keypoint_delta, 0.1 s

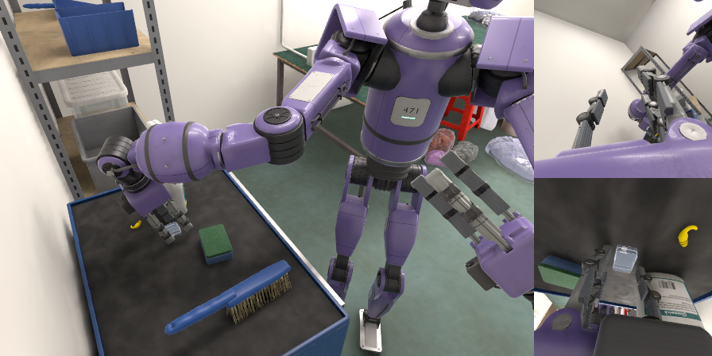R -245 647 652, 26 95 17, -57 0 83, 52. L 244 304 392, -66 -46 60, 41 44 80, 62. Camera 680, 0 61 79, 100 0 0

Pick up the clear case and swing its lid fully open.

R500500500489500516511500484 L500500500
